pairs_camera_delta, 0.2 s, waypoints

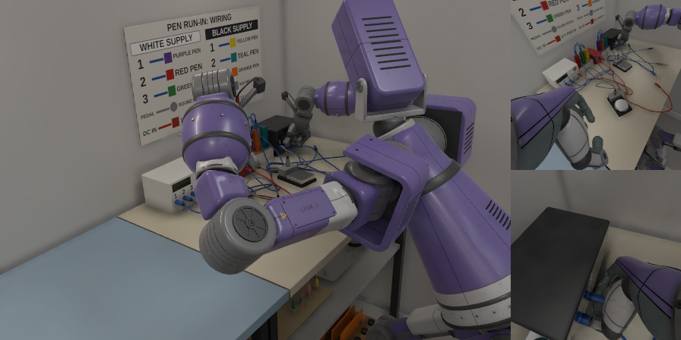R 117 -82 1764, -53 80 27, 56 9 82, 3, tips 15 34 106, 18 58 108, 7 46 62, -11 44 56. L -6 -3 1026, 47 84 27, 33 12 -94, 15, tips 17 -26 107, 17 -68 108, 6 -44 74, -10 -40 66. Base. Camera 1456, -5 -92 -40

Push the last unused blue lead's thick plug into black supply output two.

R: position x=+0 y=-1 z=-1 rotation rx=-0.1 ry=-0.2 rz=-0.3 grip=+2 thumb thumb_x=+0 thumb_y=-2 thumb_z=-1 index index_x=+0 index_y=+1 index_z=-1 middle middle_x=+0 middle_y=+0 middle_z=+0 ring ring_x=+0 ring_y=+0 ring_z=+0 | L: position x=+0 y=+0 z=+0 grip=-1 thumb thumb_x=+0 thumb_y=+0 thumb_z=+0 index index_x=+0 index_y=+0 index_z=+0 middle middle_x=+0 middle_y=+0 middle_z=+0 ring ring_x=+0 ring_y=+0 ring_z=+0 | base forward=+0 left=+0 turn_left=+0.0
